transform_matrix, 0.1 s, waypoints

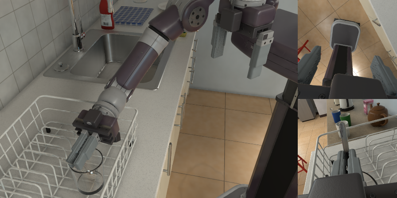R 697 -74 151, 78 59 -22, 60 -80 0, 8. L 350 14 338, 0 0 -100, 0 -100 0, 94. Camera 776 355 616, -43 -69 -59, -85 53 0
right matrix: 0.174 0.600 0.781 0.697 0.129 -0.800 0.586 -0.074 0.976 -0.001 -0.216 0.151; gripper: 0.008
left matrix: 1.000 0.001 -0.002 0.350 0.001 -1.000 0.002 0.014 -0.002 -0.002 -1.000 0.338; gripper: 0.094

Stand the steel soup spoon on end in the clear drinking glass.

right matrix: 0.183 0.597 0.781 0.698 0.134 -0.802 0.582 -0.074 0.974 -0.002 -0.226 0.152; gripper: 0.000
left matrix: 1.000 0.001 -0.001 0.350 0.001 -1.000 0.001 0.013 -0.001 -0.001 -1.000 0.338
